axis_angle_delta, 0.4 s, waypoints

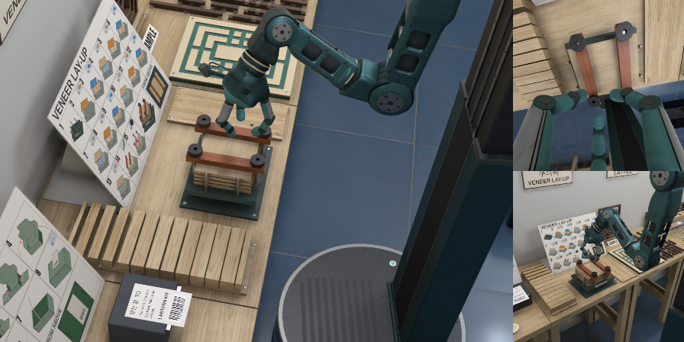R 405 1 202, 0 0 -100, -79 -62 0, 40, tips 0 -28 152, 25 14 152, -24 14 152. Base. Camera 479 1251 1487, -6 -66 -75, -100 1 7

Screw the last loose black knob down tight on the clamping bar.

position: 1.6 -1.3 1.3; rotation: 0.67 -0.68 -0.31 0.2; gripper: 4.1; thumb: 0.0 0.0 0.0; index: 0.1 0.0 0.0; middle: 0.0 0.0 0.0
base: 0.0 0.0 0.0
